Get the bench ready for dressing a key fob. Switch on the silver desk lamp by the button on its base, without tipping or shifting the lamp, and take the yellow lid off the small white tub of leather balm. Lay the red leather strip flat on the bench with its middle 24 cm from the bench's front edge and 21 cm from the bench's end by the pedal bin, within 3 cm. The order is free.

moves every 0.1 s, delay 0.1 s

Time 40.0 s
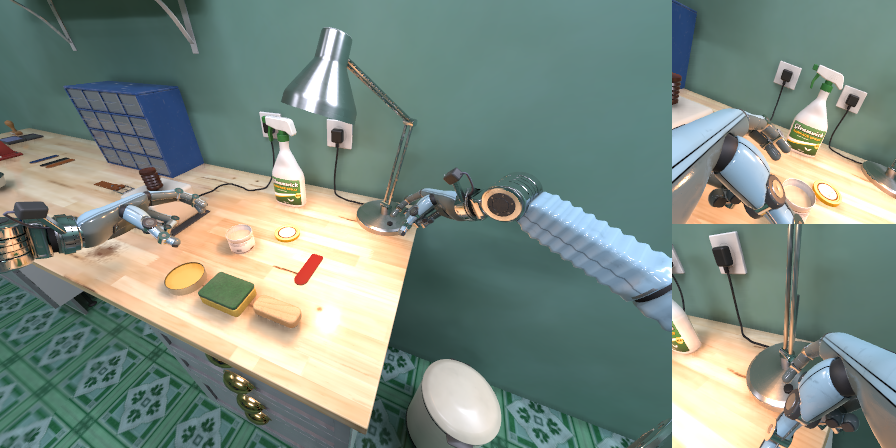C537 R541588371430570488504520598053t516536627i516643628m507569581r490563571l480561562e612566278 L421576354586552500498504400100t516469628i526353628m507353627r491437572l479439562e384534246

R511473463
R509479469
R507485477
R504492488 L500500500
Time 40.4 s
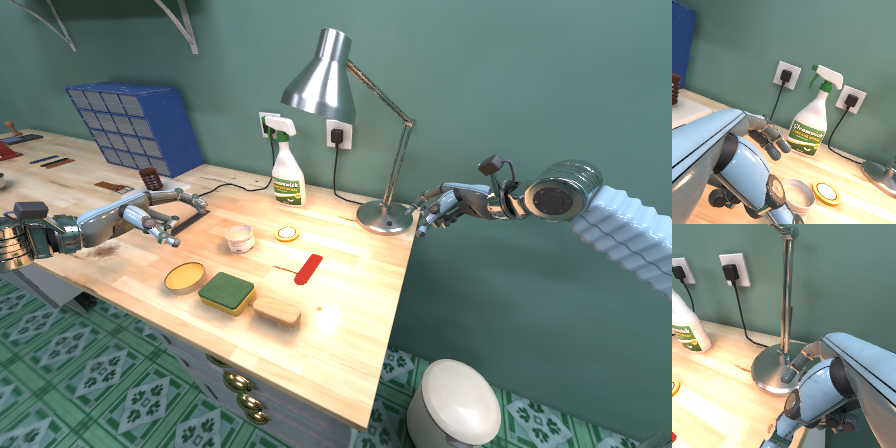C537 R545578357430570489505520598053t516536627i516641628m507569581r490563571l480561562e618562267 L421576354586552500498504400100t516469628i526353628m507353627r491437572l479439562e384534246

hold
hold
hold
hold
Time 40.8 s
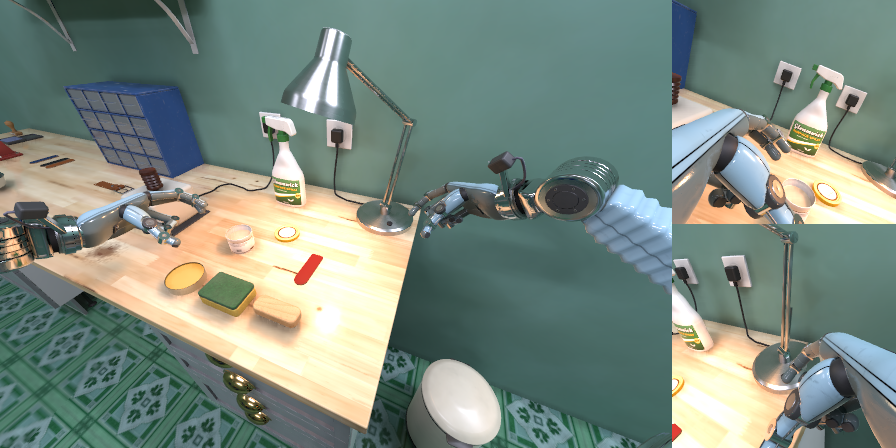C537 R546576355430570488504520598053t516536627i516641628m507569581r490563571l480561562e618562265 L421576354586552500498504400100t516469628i526353628m507353627r491437572l479439562e384534246

hold
hold
hold
hold
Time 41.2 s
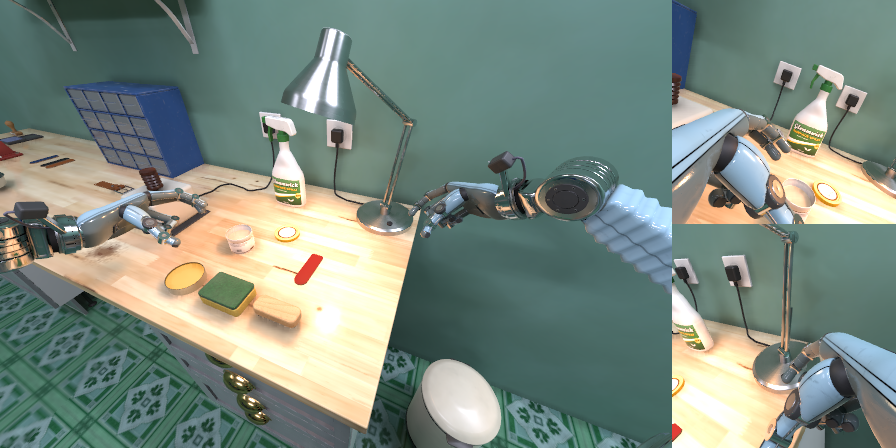C537 R546576355430570488504521598053t516536627i516641628m507569581r490563571l480561562e618562265 L421576354586552500498504400100t516469628i526353628m507353627r491437572l479439562e384534246

hold
hold
hold
hold
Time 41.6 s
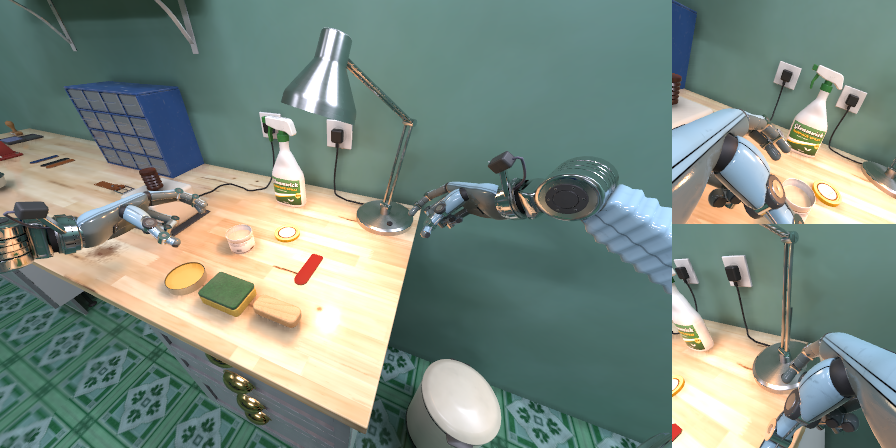C537 R546576355430570488504521598053t516536627i516641628m507569581r490563571l480561562e618562265 L421576354586552500498504400100t516469628i526353628m507353627r491437572l479439562e384534246

done
